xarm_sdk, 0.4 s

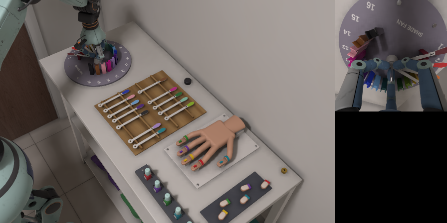R 482 301 834, 0 -3 -100, 6 100 -2, 10, tips 0 -12 133, 12 7 133, -11 7 132. Base. Camera 78 -766 1829, 37 52 -77, 82 -57 0
arm.set_servo_cartesian([481.5, 301.2, 833.7, -178.6, 0.3, 176.8])
arm.set_gripper_position(58)
arm.move_thumb(0.0, -12.3, 133.0)
arm.move_index(12.0, 6.5, 132.7)
arm.move_middle(-10.8, 6.7, 132.4)
base.move(0.0, 0.0, 0.0)

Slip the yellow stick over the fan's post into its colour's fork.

arm.set_servo_cartesian([481.5, 301.2, 835.3, -178.6, 0.3, 176.8])
arm.set_gripper_position(49)
arm.move_thumb(0.0, -12.3, 132.5)
arm.move_index(12.0, 6.5, 132.2)
arm.move_middle(-10.8, 7.2, 131.9)
base.move(-0.1, -0.2, 0.0)
